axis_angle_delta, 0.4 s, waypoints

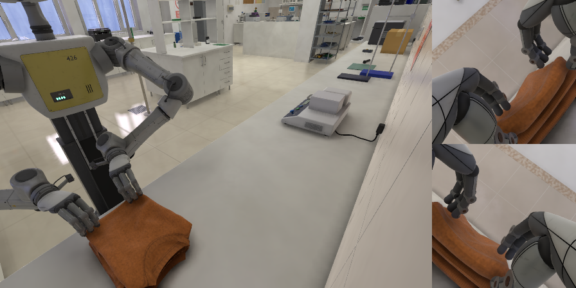R 617 -193 76, 65 13 -75, 72 23 66, 35, tips 14 25 134, 25 77 135, 7 77 135, -11 77 131. L 606 -58 76, 64 0 -76, -73 30 -62, 36, tips 14 -25 134, 24 -77 135, 7 -77 135, -11 -77 132. Base. Camera 1132 -193 571, -59 59 -55, 73 68 -4

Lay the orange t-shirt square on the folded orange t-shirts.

right position: -0.8 -0.1 0.3; rotation: -0.38 0.93 -0.05 0.3; gripper: 3.5; thumb: 0.0 0.0 0.0; index: 0.0 0.0 0.0; middle: 0.0 0.1 0.0; ring: 0.0 -0.1 0.0
left position: -0.8 -0.1 0.3; gripper: 3.6; thumb: 0.0 0.0 0.0; index: 0.0 0.0 0.0; middle: 0.0 0.0 0.0; ring: 0.0 0.0 0.0
base: 0.0 0.0 0.0
